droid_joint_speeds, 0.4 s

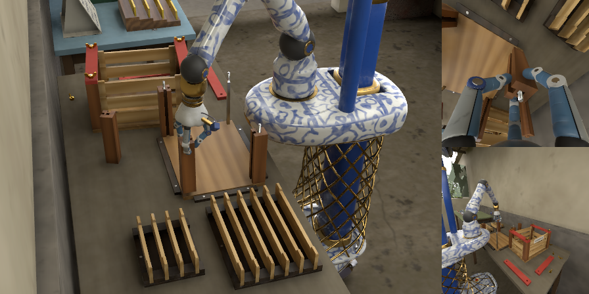R joints -25 27 7 107 -12 45 39, 455 216 972, 7 -6 -100, 100 2 7, 28, tips 0 -15 144, 23 9 147, -23 10 146. Torso joints 579. Base. Camera 716 1535 1953, -21 -78 -59, -97 26 0

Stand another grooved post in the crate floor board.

[-0.01, 0.05, -0.01, 0.02, -0.02, -0.07, 0.02, 0.91, 0.000, 0.000, 0.000, 0.000, 0.000, 0.000, 0.000, 0.000, 0.000, 0.000, 0.000, 0.000, 0.000]
